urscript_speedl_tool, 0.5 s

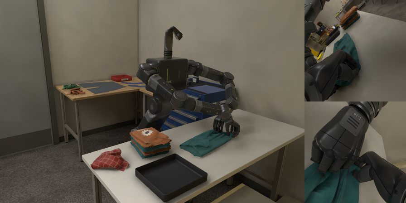R 546 667 1441, 0 100 0, 84 0 55, 0, tips 16 43 121, 21 59 125, 4 59 125, -13 55 122, -28 57 110. L 481 666 1519, -8 99 -7, 78 11 62, 0, tips 16 -43 122, 21 -58 125, 4 -57 123, -13 -56 121, -28 -57 109. Base. Camera 1482, 0 29 96, 100 -2 0

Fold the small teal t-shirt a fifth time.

speedl(in_tool([-0.003, -0.004, -0.027, 0.00, 0.00, 0.00]), a=5) # right
rq_move(255) # right
set_thumb([0.000, 0.006, -0.002]) # right
set_index([0.001, -0.005, -0.002]) # right
set_middle([-0.001, -0.003, -0.001]) # right
set_ring([0.000, -0.002, 0.000]) # right
set_little([0.000, -0.002, 0.000]) # right
speedl(in_tool([-0.001, -0.007, -0.028, -0.02, 0.01, 0.00]), a=5) # left
rq_move(255) # left
set_thumb([0.000, 0.000, 0.000]) # left
set_index([-0.001, 0.003, -0.001]) # left
set_middle([0.000, 0.000, 0.000]) # left
set_ring([0.000, 0.003, 0.000]) # left
set_little([0.000, 0.000, 0.000]) # left
set_base([0.000, 0.000, 0.000])
